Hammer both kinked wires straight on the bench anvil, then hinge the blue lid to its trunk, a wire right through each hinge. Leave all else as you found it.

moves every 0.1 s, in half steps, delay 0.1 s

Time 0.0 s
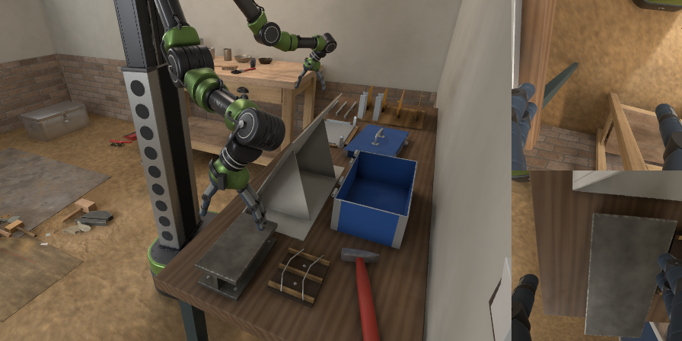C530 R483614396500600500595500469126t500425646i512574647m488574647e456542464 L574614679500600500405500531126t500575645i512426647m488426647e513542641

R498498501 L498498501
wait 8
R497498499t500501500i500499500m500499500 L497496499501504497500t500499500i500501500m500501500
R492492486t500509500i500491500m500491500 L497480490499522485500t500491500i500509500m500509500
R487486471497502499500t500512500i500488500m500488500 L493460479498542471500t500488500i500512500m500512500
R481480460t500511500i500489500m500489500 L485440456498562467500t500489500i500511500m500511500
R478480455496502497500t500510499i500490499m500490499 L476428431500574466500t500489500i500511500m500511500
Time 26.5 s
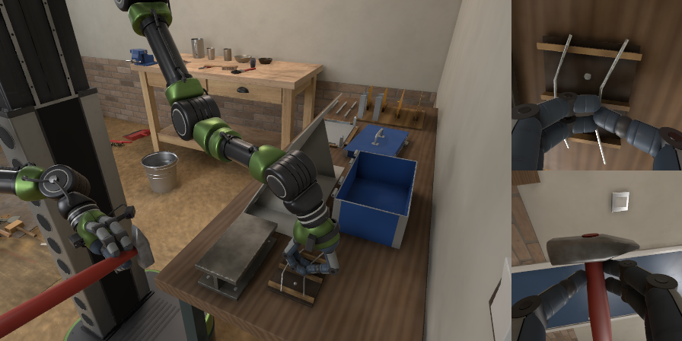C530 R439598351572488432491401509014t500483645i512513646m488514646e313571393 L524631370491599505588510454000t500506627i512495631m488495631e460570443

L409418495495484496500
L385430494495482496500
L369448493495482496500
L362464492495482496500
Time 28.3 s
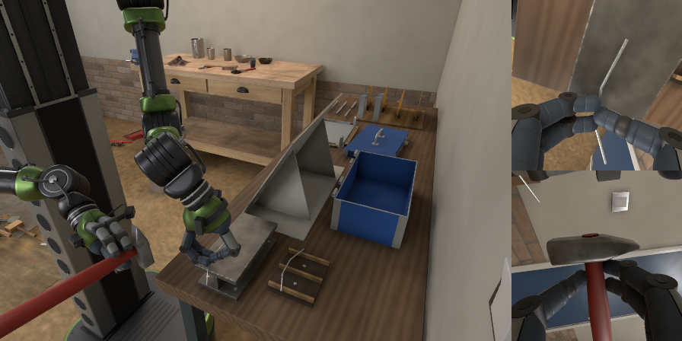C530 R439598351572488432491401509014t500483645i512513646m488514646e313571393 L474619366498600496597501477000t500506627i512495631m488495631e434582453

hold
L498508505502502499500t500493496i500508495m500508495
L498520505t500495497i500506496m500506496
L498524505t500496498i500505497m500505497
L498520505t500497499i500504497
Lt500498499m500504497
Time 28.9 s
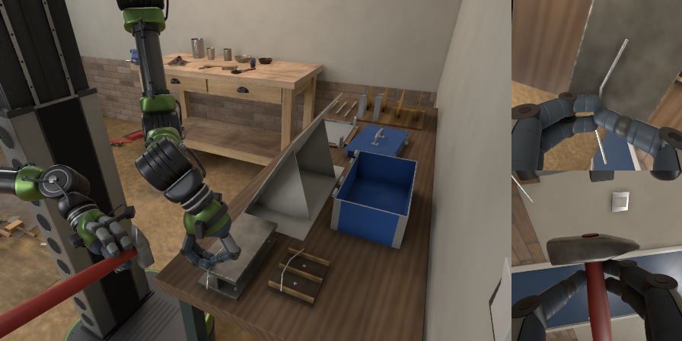C530 R439599351572488432491401509014t500483645i512513646m488514646e313571393 L474622366499600497597501476000t500506628i512495631m488495631e434583453

Lt500499500i500503498m500503498
hold
L499500503
hold
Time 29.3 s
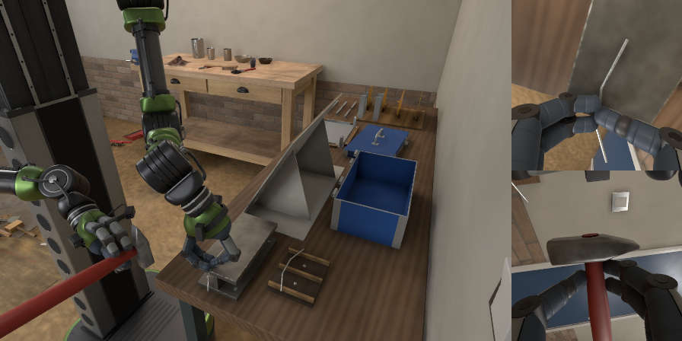C530 R439598351572488432491401509014t500483645i512513646m488514646e313571393 L474623366499600497597501476000t500507628i512495631m488495630e434583454

hold
Lt500499499i500501499m500501499
Lt500500499i500500501m500501500
Lt500502500i500498500m500498500
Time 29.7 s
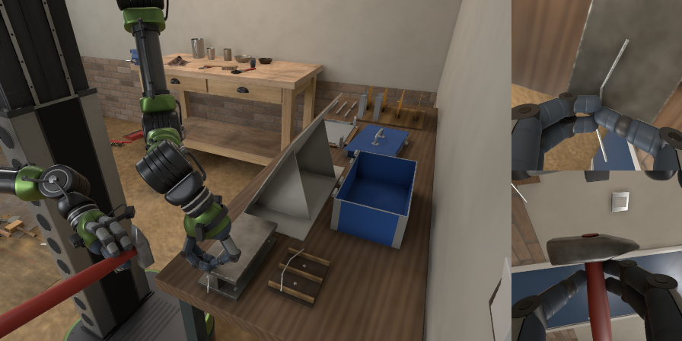C530 R439598351572488432491401509014t500483645i512513646m488514646e313571393 L474623366499600497597501476000t500507628i512495630m488495630e434583454

Lt500503500i500497500m500497500
Lt500507501i500492500m500492500
Lt500507501i500492500m500491500
Li500493500m500493500
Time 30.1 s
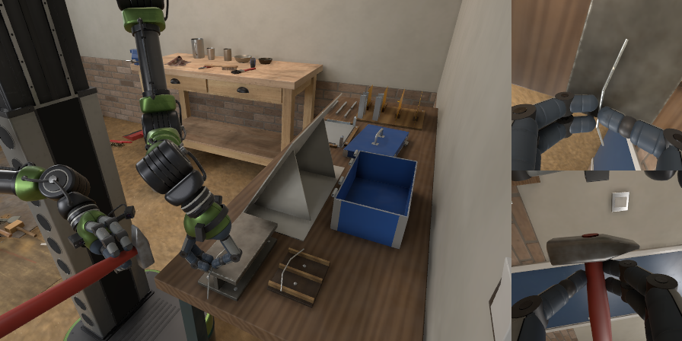C530 R439599351572488432491401509014t500483645i512513646m488514646e313571393 L474623366499600497597501476003t500511629i512491631m488491630e434583453

hold
Lt500502501
Lt500502501
hold
L504500503
L505492502t500502501
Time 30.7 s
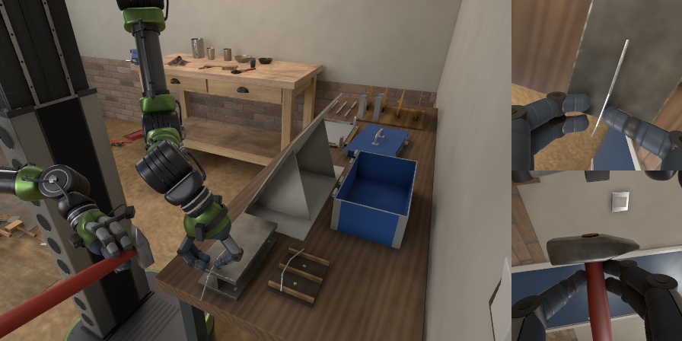C530 R439598351572488432491401509014t500483645i512513646m488514646e313571393 L474623366499600497597500476012t500515629i512485631m488485630e434583454

L505480502
L506472511497506504500
L512472527493516508500t500499500
L519480544487526514500
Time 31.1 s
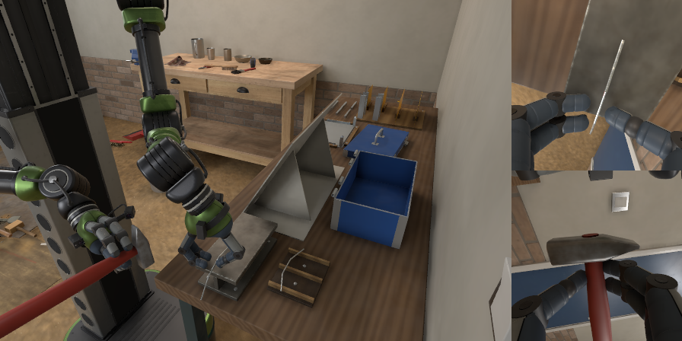C530 R439599351572488432491401509014t500483645i512513646m488514646e313571393 L475621366498600497597501476014t500517630i512485631m488485630e434583453

L524486557484532517500
L521488552485530515500
L514492535490520510500
hold
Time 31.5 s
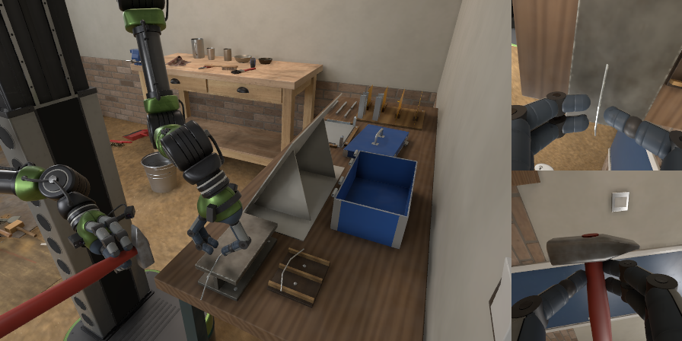C530 R439598351572488432491401509014t500483645i512513646m488514646e313571393 L478618373490599491592506462013t500516630i512485631m488485630e435585461

hold
hold
hold
hold
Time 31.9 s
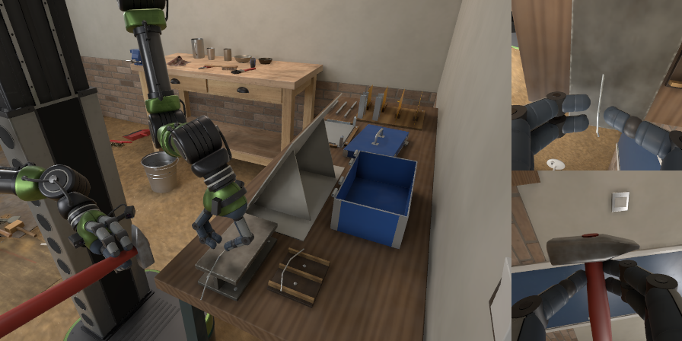C530 R439599351572488432491401509014t500483645i512513646m488514646e313571393 L479618375487599489590507458013t500516630i512485631m488485630e435586463

L499510503500502500500
L501520502
L501524502499504498500
L501520502
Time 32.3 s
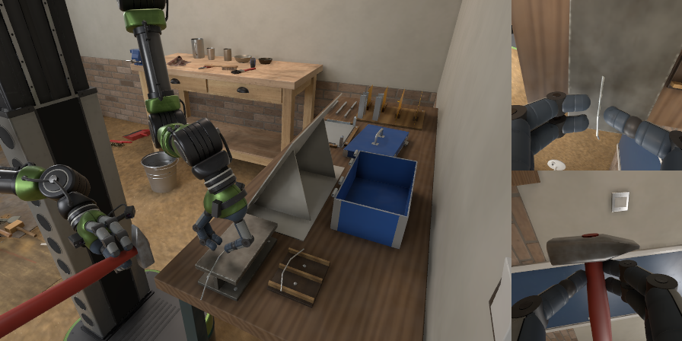C530 R439598351572488432491401509014t500483645i512513646m488514646e313571393 L479620375487599490590507457013t500516630i512485631m488485630e435586464

hold
L499506503
hold
hold
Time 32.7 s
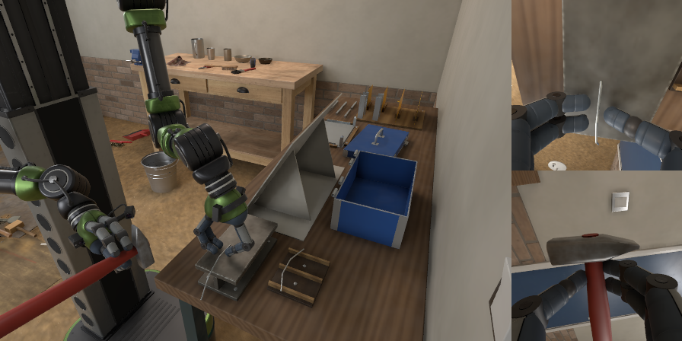C530 R439598351572488432491401509014t500483645i512513646m488514646e313571393 L479622375488599489590506456013t500516630i512485631m488485630e435586464

hold
Lt500495500i500504500m500504500
Lt500494500i500505500m500505500
Li500505500
Lt500494500i500505500m500505500
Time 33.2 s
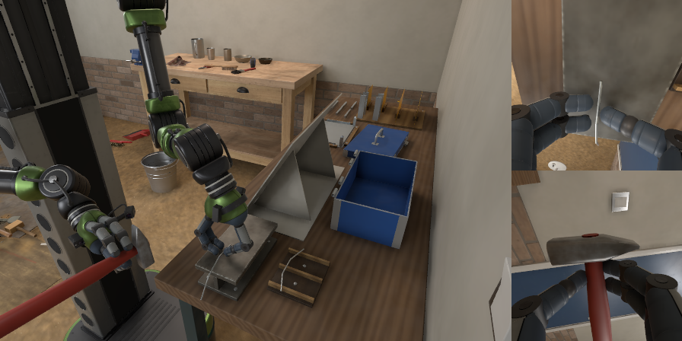C530 R439598351572488432491401509014t500483645i512513646m488514646e313571393 L479622375488599489590506456005t500511630i512489631m488489631e435586465

Lt500495500i500505500m500505500
Li500505500m500505500
Lt500498498i500501499m500501499
Lt500494496i500504498m500504498
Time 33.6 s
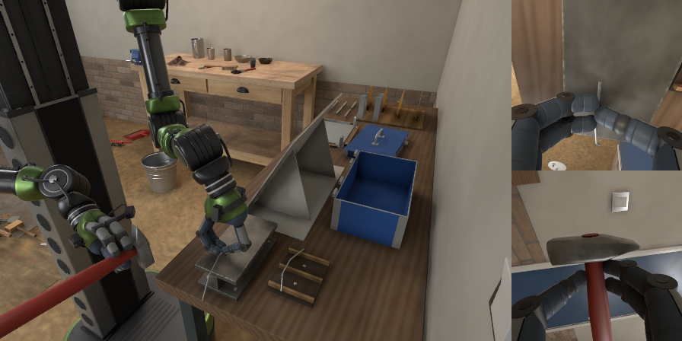C530 R439598351572488432491401509014t500483645i512513646m488514646e313571393 L479622375488599489590506456000t500506630i512494631m488494631e435586465

Lt500490492i500507495m500507495
Lt500492494
Lt500491494
Li500508496
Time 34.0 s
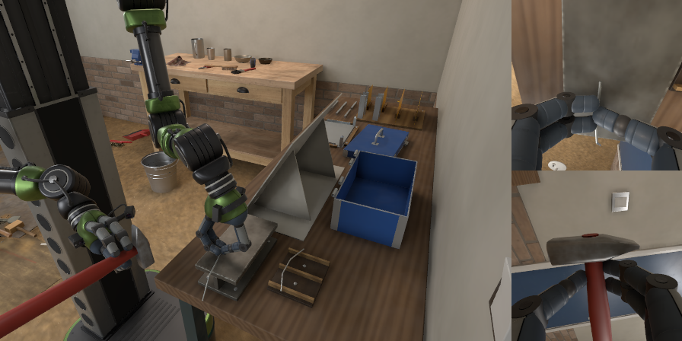C530 R439598351572488432491401509014t500483645i512513646m488514646e313571393 L479622375488599489590506456000t500505628i512494630m488494630e435586465

Lt500490493i500508495
Lm500508495
L499490503
L499482503498500501500t500489492i500509495m500509495
L499470503491498505500
L500462509482498509500
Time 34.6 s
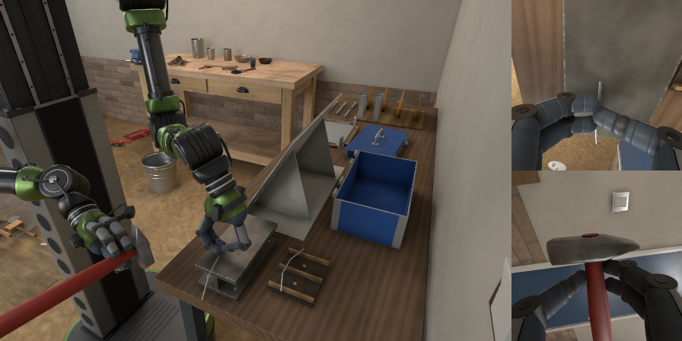C530 R439598351572488432491401509014t500483645i512513646m488514646e313571393 L479621375488599489590506456000t500505628i512494630m488494630e435586464

L504456537479502511500
L507460569479506511500
L511486596481508510500
L512516603481508508500
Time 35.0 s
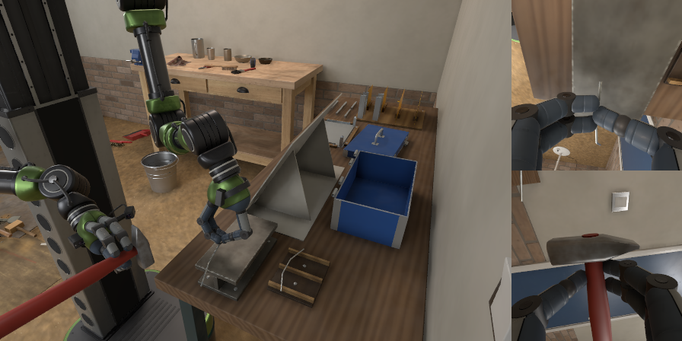C530 R439599351572488432491401509014t500483645i512513646m488514646e313571393 L480615378483597480589507455000t500505628i512494630m488494630e434587469

L509526579485506506500
L503518548
hold
L499502507
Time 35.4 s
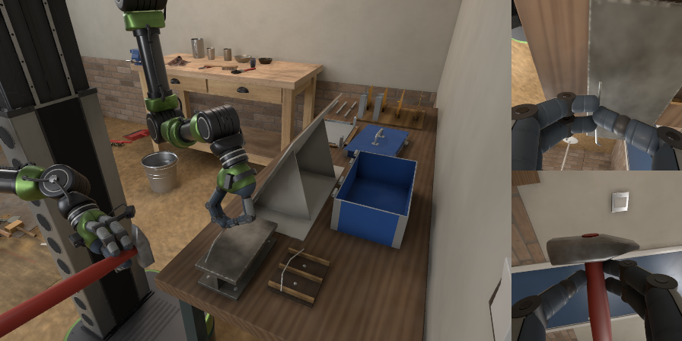C530 R439598351572488432491401509014t500483645i512513646m488514646e313571393 L481617391478594473587506451000t500505628i512494630m488494630e429590481

hold
hold
hold
hold
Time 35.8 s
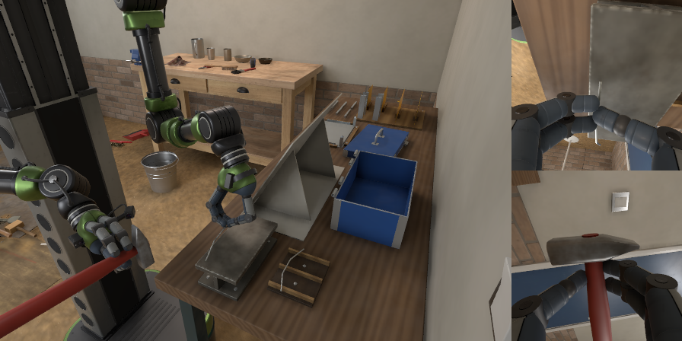C530 R439598351572488432491401509014t500483645i512513646m488514646e313571393 L481618392478594472587506451000t500505628i512494630m488494630e428590482

R526498527501494502500 L501506502505504509500
R552496554500486504500 L501514502506508515500
R576494577501480506500 L503524501506508515500
R583494587499478507500 L501530502
R585494591500476509500 L501522502
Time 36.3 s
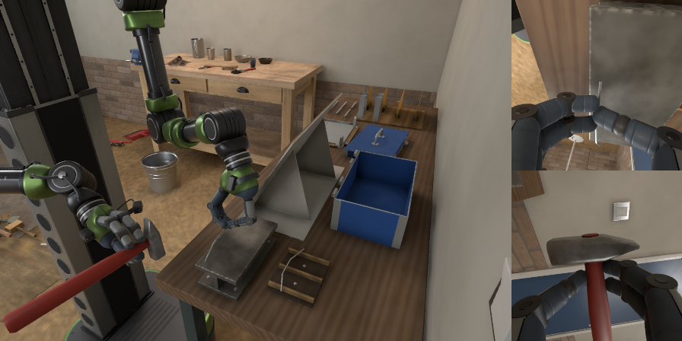C530 R445598357576489435493401508014t500483645i512513646m488514646e317573386 L481620392472593475585512449000t500505628i512494630m488494630e430589480

R583498591500476509500 L499514503
R582508590500474509500 Li500510494
R579518584500474509500
R560522561502480508500
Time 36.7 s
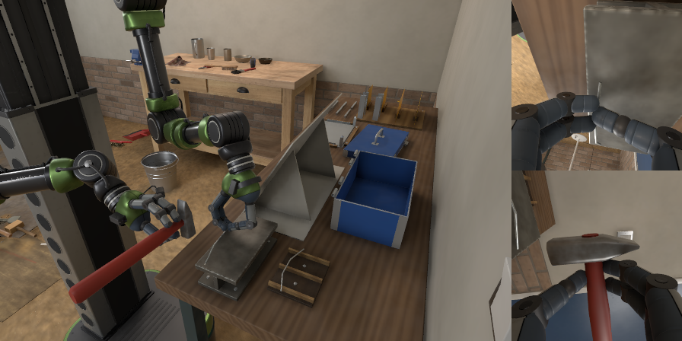C530 R458598371583493445496400507014t500483645i512513646m488514646e328579380 L481621392471592476584513448000t500504628i512494630m488493630e431589479

R535522536
R515516515
Lt500490494m500511493
hold
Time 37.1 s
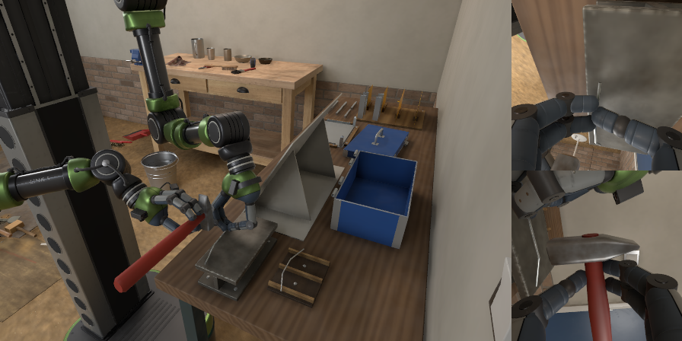C530 R466602378588496453499400506014t500483645i512513646m488514646e334582380 L481621392471592476584513448000t500504627i512493630m488493630e431589479

L499510503501500502500
hold
hold
hold
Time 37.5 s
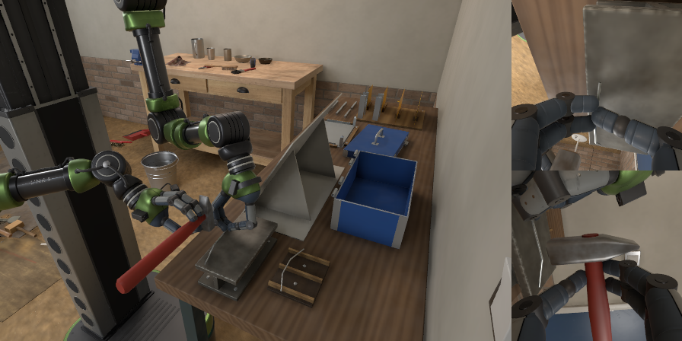C530 R466602379588496453499400506014t500483645i512513646m488514646e334582380 L481621392470592476584514448000t500504627i512493630m488493630e431589479

hold
hold
R500500500
hold
hold
R500498500
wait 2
R513440486494500489500 L501516502517498518500t500487492i500514492m500515490
R525390475491500482500 L504520500531498533500t500486491i500514491m500515489
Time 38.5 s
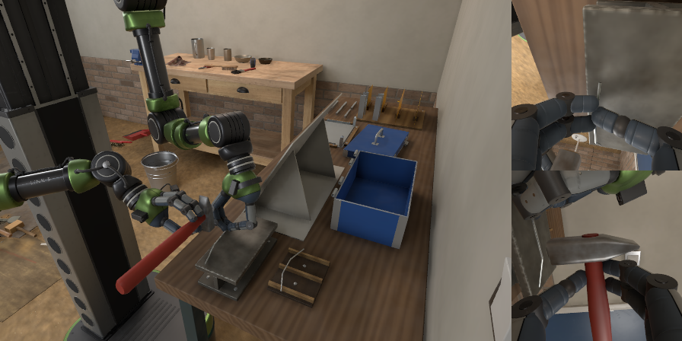C530 R466602378588496453499400506014t500482645i512513646m488514646e334582380 L481621392470592476584514448000t500504627i512493630m488493630e431589479

R524388473491500482500 L504520500531498533500i500515491m500516489
R521450484496500493500 Lt500485488i500514491m500514491
R531604506511502521500
R538712520523502542500
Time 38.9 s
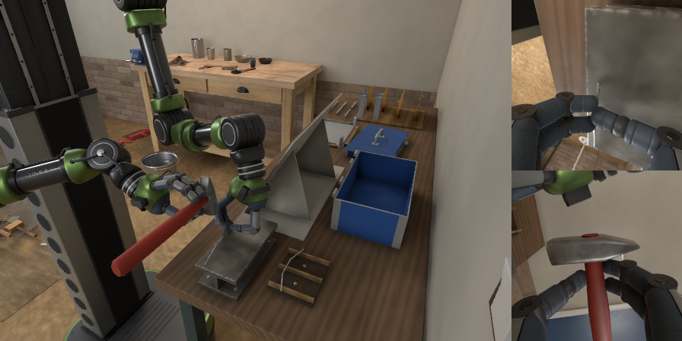C530 R469589375588489453492401509014t500482645i512513646m488514646e335583383 L482621391457589488581533451000t500503626i512493630m488492629e438587471

R517602511511502521500 L497518506504500503500
R486422494492500486500
R461390498489500479500
R457462512496500493500
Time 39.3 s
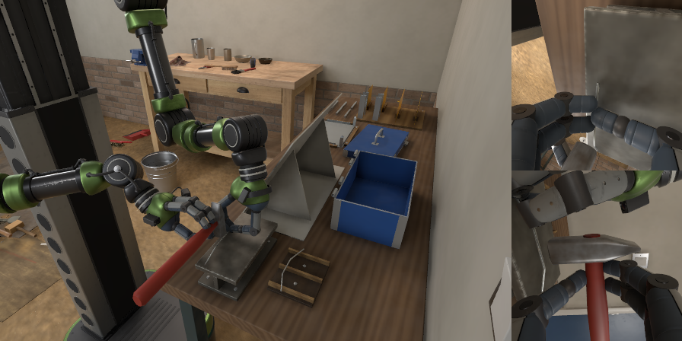C530 R472601376588497452499400505014t500482645i512513645m488514646e340585384 L482622391456589489581534452000t500503626i512492629m488492630e439587470

R467534518504500507500
R483542514
hold
hold
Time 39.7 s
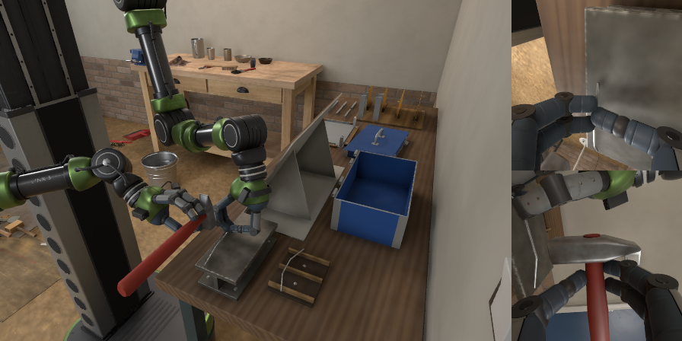C530 R467601378588498452500400505014t500482645i512513645m488514646e335583381 L482622391456589489581534452000t500503626i512492629m488492630e439587470

hold
hold
R516444487492500493500 L496518505503500494500
R529400473485500485500 L494518506506500486500
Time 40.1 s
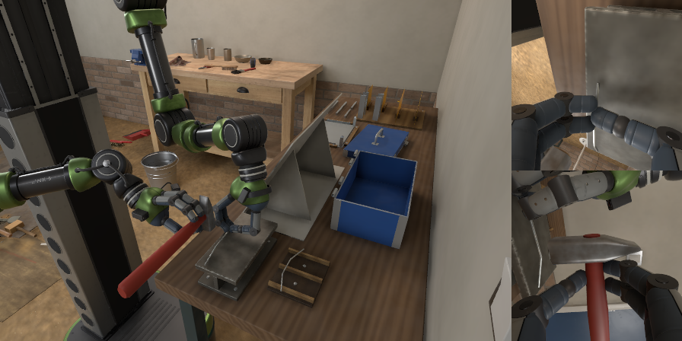C530 R466602378588498452500400505014t500482645i512513645m488514646e335583381 L482622391456589489581534452000t500503626i512492629m488492630e439587470

R529396473485500485500 L494520506506500486500
R522454486492502493500
R530604509510504522500
R537714523523504542500
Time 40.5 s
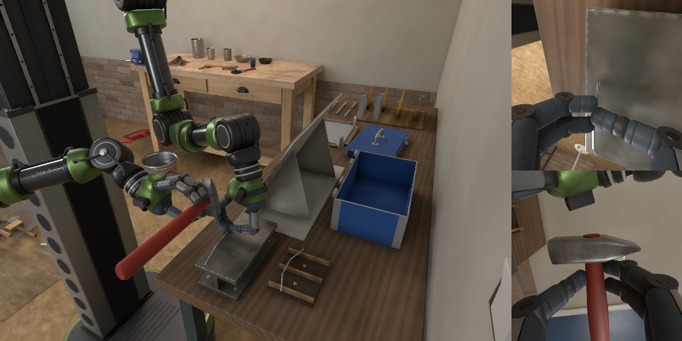C530 R470590374587490452495401511014t500482645i512513645m488514646e337583384 L482622391462592491583529453000t500503626i512492629m488492629e437587470

R517604511510502519500
R486424494492498486500
R460390497488498482500
R456462510497500495500
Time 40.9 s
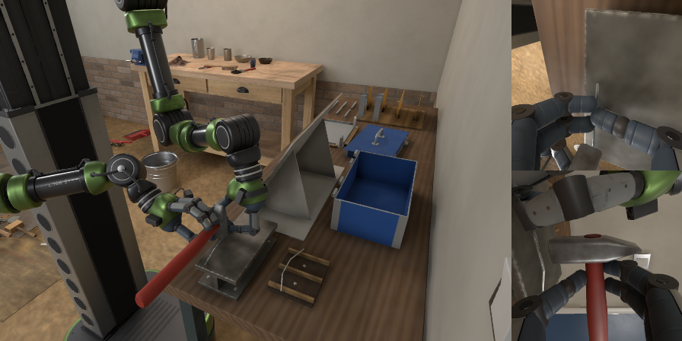C530 R473602376587499452502400507014t500482645i512513645m488514646e341585385 L482622391462592491583530453000t500503626i512492629m488492629e437587470

R467534518504502507500
R485542515
hold
hold
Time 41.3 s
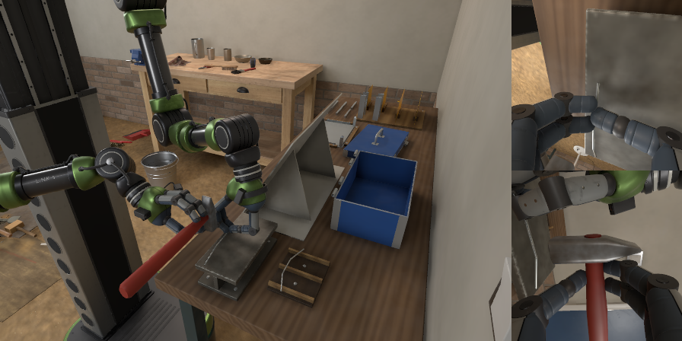C530 R468602378587500451503400506014t500482645i512513645m488514646e337583382 L482622391463592492583529453000t500503626i512492629m488492629e437587470

hold
hold
R509446486490498490500 L497518504508500502500
R516400475483498482500 L497520504515500503500
R515398474482498480500 L497520504516500505500
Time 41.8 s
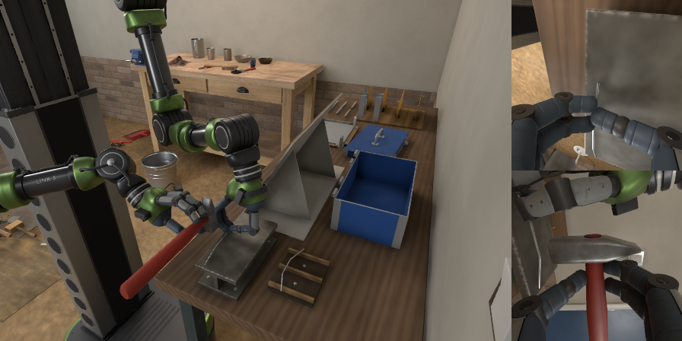C530 R468602377587499451503400507014t500482645i512513645m488514646e337583382 L482622391463592492583530453000t500503626i512492629m488492629e437587470

R513454486491500491500
R524606507510502519500
R535712522524504541500
R517604511511502521500
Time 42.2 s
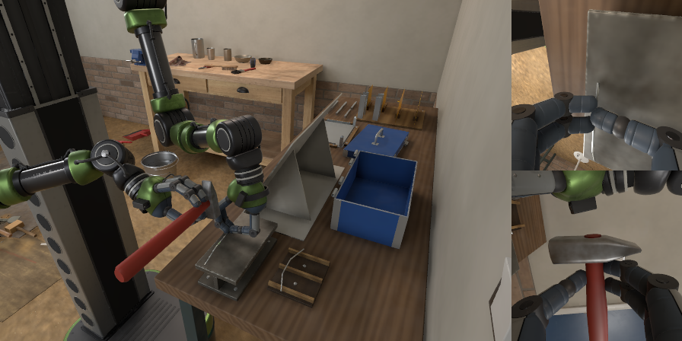C530 R470593375587491452497401512014t500482645i512513645m488514646e337584384 L482622391461592498583534455000t500503626i512492629m488492629e439586467

R487424493491498487500
R461392498488498482500
R457462514496500493500
R467534520504502507500t500528486i500477488m500479490
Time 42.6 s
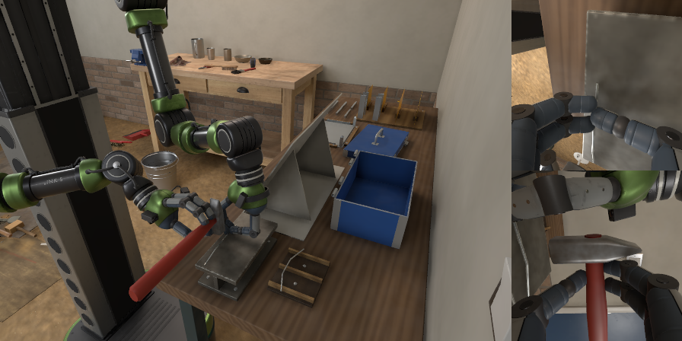C530 R471599375587496452501401510014t500482645i512514645m488514646e338584384 L482623391461592499582534455000t500503626i512492629m488492629e439586467

R485542515 L496516505
R495520507
hold
hold
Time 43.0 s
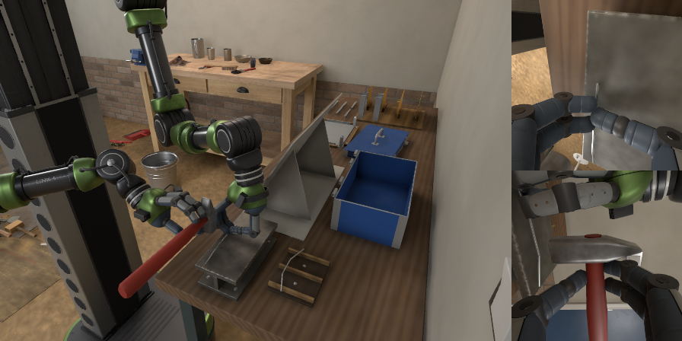C530 R467603378587499451504400508014t500483645i512514645m488514646e337583381 L482623391461592499583534455000t500503626i512492629m488492629e439586467

hold
R512446484493498488500 L496516505503500494500
R521400471490498478500 L494516506508500489500
R521398471489498476500 L494516506509500488500
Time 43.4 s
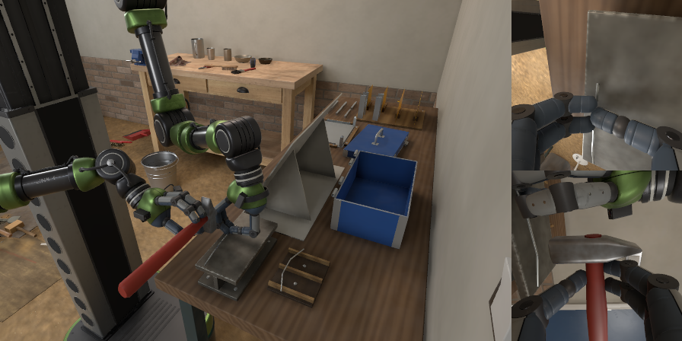C530 R468601377587497451502400510014t500483645i512514645m488514646e337583381 L482623391462593499583533456000t500503626i512492629m488492629e439586467

R517454484496500488500
R527606508510502519500
R535712522523504542500 L496518505502500499500
R516604512510502519500
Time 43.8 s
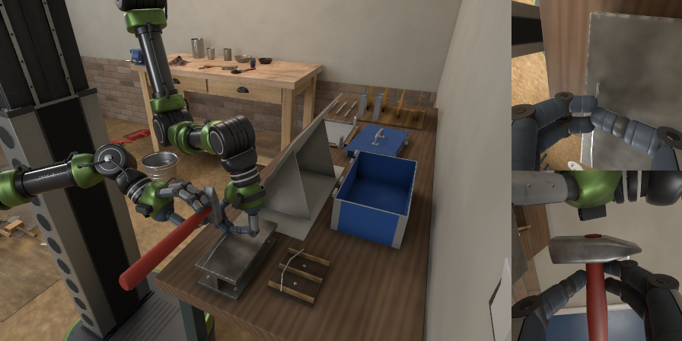C530 R471599375587494451499400510014t500483645i512514645m488514646e337584384 L482623392466594502584531456000t500503626i512492629m488492629e438586467

R486422494492498486500
R461390498490498481500
R457462514497500495500
R468534522 L496514505
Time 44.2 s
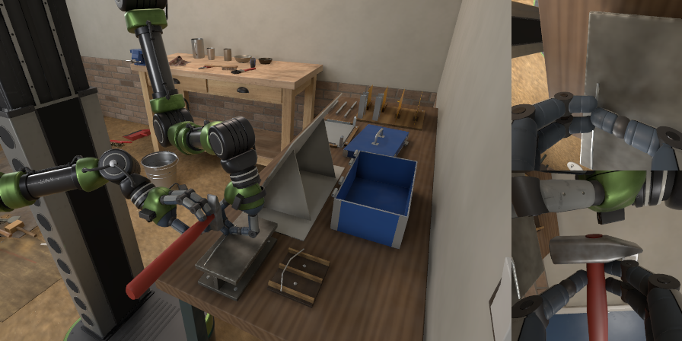C530 R470598375587495451499400509014t500483645i512514645m488514646e338584384 L482623392467594502585531456000t500503626i512492629m488492629e438586467

R484542517504500507500
hold
hold
hold
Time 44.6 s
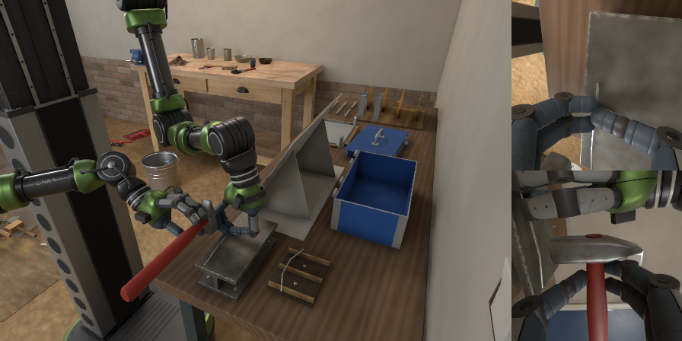C530 R467604377587499451503400508014t500483645i512514645m488514646e337583381 L482623392467594503585531457000t500503626i512492629m488492629e438586467

hold
R510446485492502489500 L496514505503500494500
R519402472486502478500 L496514505508500489500
R519398472485502476500 L496514505508500489500
R515454485492500489500 L496514505505500493500
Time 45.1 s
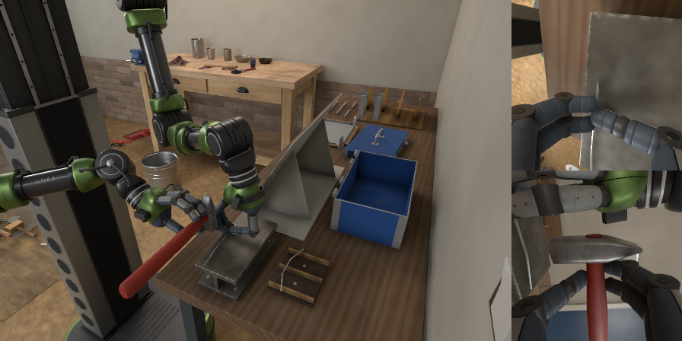C530 R468599376587494451499401510014t500483645i512514645m488514646e337583382 L482623392469595504585529457000t500503626i512492629m488492629e438586467

R524606507510502519500
R535714522523504542500
R517604511511502521500
R486422496491498487500
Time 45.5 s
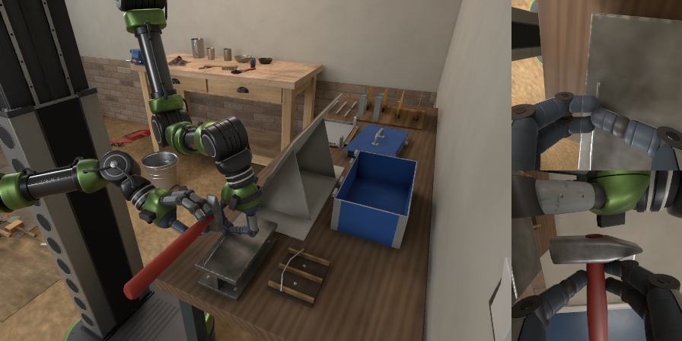C530 R473610375586501450505400507014t500483645i512515645m488514646e343586385 L482623392472596505586527457000t500503626i512492629m488492629e437586467

R461390498488498482500t500525487i500473487m500477489
R457462517496500493500t500526487i500475488
R468534522504502507500
R484542517
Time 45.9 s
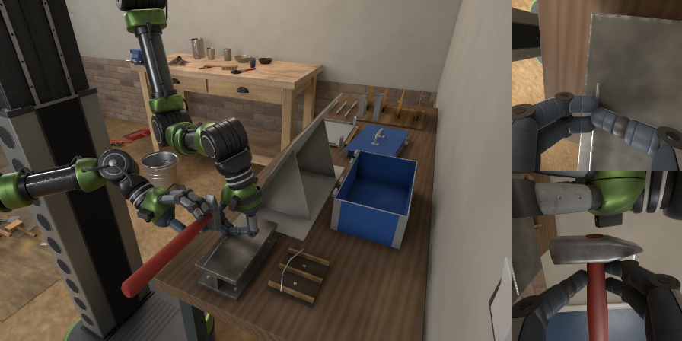C530 R469600375587494450499401511014t500483645i512514645m488515646e338584383 L482624392473596506586527458000t500503626i512492629m488492630e437586466

hold
hold
R499502503
hold
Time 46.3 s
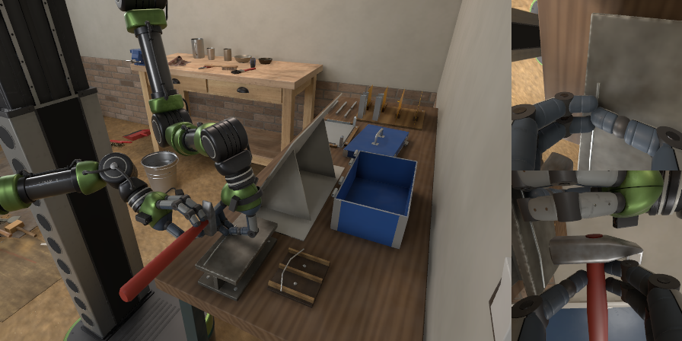C530 R467605377586497450502400509014t500483645i512514645m488514646e337584381 L482624392473596506586527457000t500503626i512492629m488492630e437586466

R502490499499500498500 L496512505500500500500
R507444483492498486500 L496510505504500495500
R511398465488496474500 L496510505509500491500
R511400465487496475500
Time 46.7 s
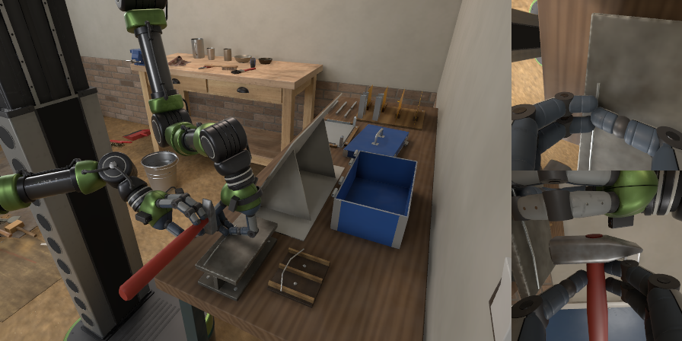C530 R468599375586492450497401511014t500483645i512514645m488514646e336583382 L482624392474596508587526458000t500503626i512492629m488492629e437586466

R509454479493498488500 L496510505506500494500
R522604507510502519500
R533712523524504540500
R517602514512502518500
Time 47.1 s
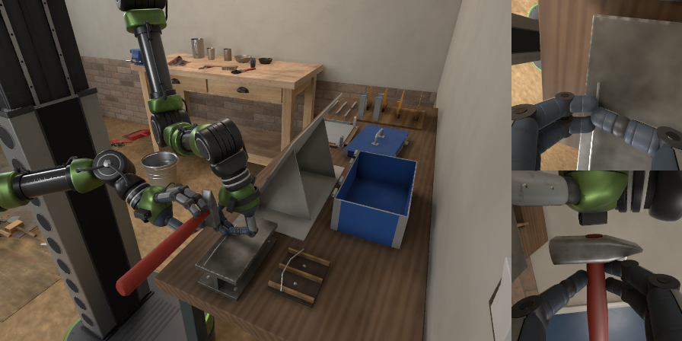C530 R470600373587491451496401511014t500483645i512514645m488514646e336583384 L482624392477597509587525458000t500503626i512493630m488492629e437586466

R486422496491500484500
R463392504488498482500
R460464524497500495500
R473536530504500507500
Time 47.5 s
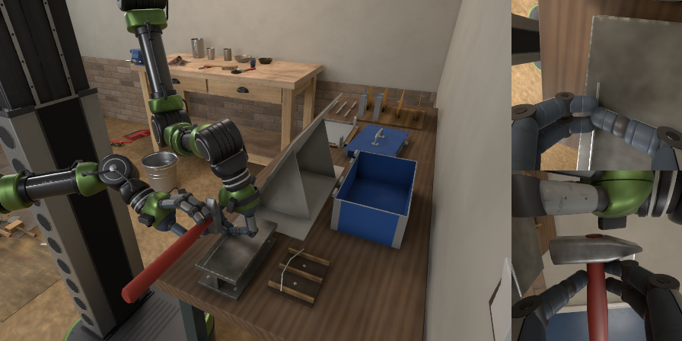C530 R469600374587491451496401511014t500483645i512514646m488514646e337584384 L482624392477597510587525458000t500504626i512493630m488492629e437586466

R487544523505502509500 L497510504
hold
R498506505
hold
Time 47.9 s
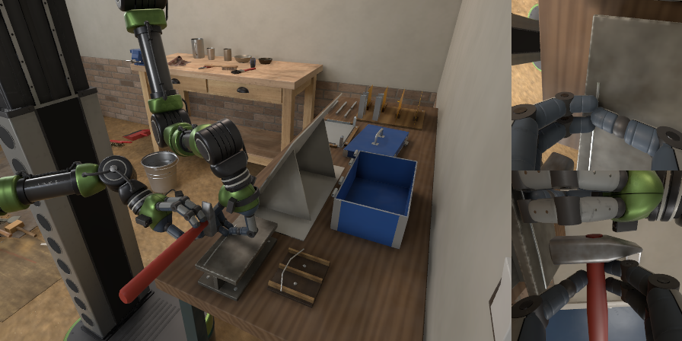C530 R467606377586495450500400509014t500483645i512514646m488514646e337583381 L482624392477597510587525458000t500503626i512492630m488492629e437586466

hold
R509440486491496487500
R518392474483494477500 L497510504504500498500
R517388473481494478500
R513448486490498490500
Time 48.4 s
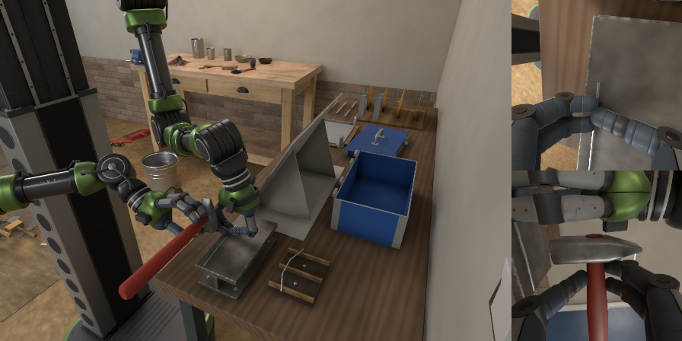C530 R468600376587490451495401512014t500483645i512514646m488514646e336583382 L482624392477597510587525458000t500503626i512492630m488492629e437586466

R524602507509502520500
R536712524523504542500
R516602512510502519500
R486424496492498486500
